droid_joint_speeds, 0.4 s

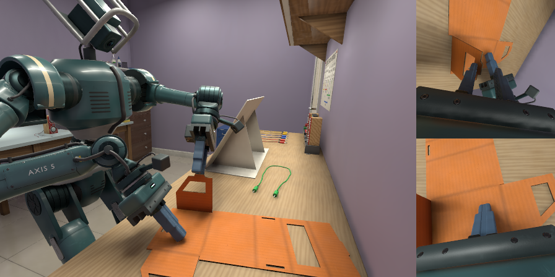R joints 31 53 -40 118 38 -68 36, 509 -237 18, 64 14 -76, 23 -97 1, 0. L joints 81 10 -79 82 -95 59 -98, 504 -136 115, 14 -62 -77, 18 -75 63, 32. Torso joints 370. Base. Camera 719 -581 303, -39 90 -22, 92 40 2

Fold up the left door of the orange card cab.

[0.00, 0.00, 0.00, 0.00, 0.00, 0.00, 0.00, 1.00, -0.21, -0.30, -0.01, -0.39, -0.08, -0.37, -0.19, 0.71, 0.000, 0.000, 0.000, 0.000]
